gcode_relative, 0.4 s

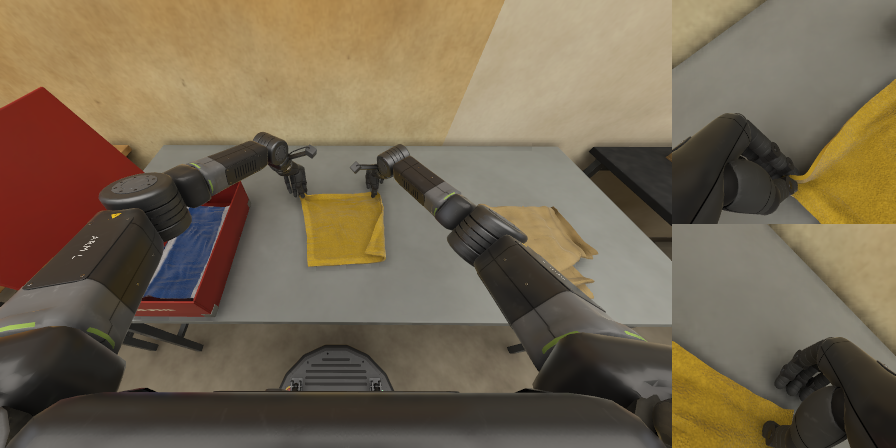R 679 -130 16, -5 -1 -100, 99 12 -5, 35, tips 15 22 124, 21 71 125, 4 72 125, -13 72 121, -28 74 109. L 631 116 43, -28 -16 -95, -96 10 27, 0, tips 15 -43 124, 21 -51 126, 4 -49 126, -13 -47 122, -28 -49 109. Base. Head 0 52. Camera 80 0 601, 60 0 -80, 0 -100 0

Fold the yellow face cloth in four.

T1 G91 G1 X-3.8 Y-1.1 Z0.1 A0.1 B0.7 C0.0 S22.2
T1 M100 (thumb) -0.3 6.4 0.1
T1 M100 (index) -0.1 -8.8 -0.5
T1 M100 (middle) 0.0 -6.8 -0.1
T1 M100 (ring) 0.0 -7.4 0.1
T1 M100 (little) -0.1 -7.5 0.0
